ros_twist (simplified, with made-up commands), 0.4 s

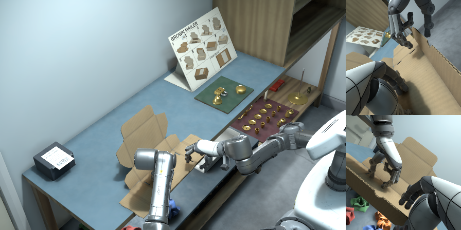R 594 -71 48, 34 6 -94, 92 16 35, 42, tips 14 21 134, 26 80 135, 7 80 135, -11 43 71. L 692 48 20, 19 1 -98, -22 98 -3, 38, tips 14 -23 134, 26 -77 135, 7 -77 135, -11 -43 71. Base. Camera -103 887 1289, 49 -59 -64, -78 -63 -2

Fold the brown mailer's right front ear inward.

right_twist: {linear: {x: 0.011, y: -0.075, z: -0.014}, angular: {x: -0.01, y: 0.08, z: -0.12}}
right_gripper: {position: 0.043}
right_thumb: {thumb_x: 0.000, thumb_y: 0.000, thumb_z: 0.000}
right_index: {index_x: 0.000, index_y: 0.000, index_z: 0.000}
right_middle: {middle_x: 0.000, middle_y: 0.000, middle_z: 0.000}
right_ring: {ring_x: 0.000, ring_y: 0.000, ring_z: 0.000}
left_twist: {linear: {x: 0.000, y: 0.002, z: 0.000}, angular: {x: 0.00, y: 0.00, z: 0.00}}
left_gripper: {position: 0.045}
left_thumb: {thumb_x: 0.000, thumb_y: 0.000, thumb_z: 0.000}
left_index: {index_x: 0.000, index_y: 0.000, index_z: 0.000}
left_middle: {middle_x: 0.000, middle_y: 0.000, middle_z: 0.000}
left_ring: {ring_x: 0.000, ring_y: 0.000, ring_z: 0.000}
cmd_vel: {linear: {x: 0.000, y: 0.000}, angular: {z: 0.000}}
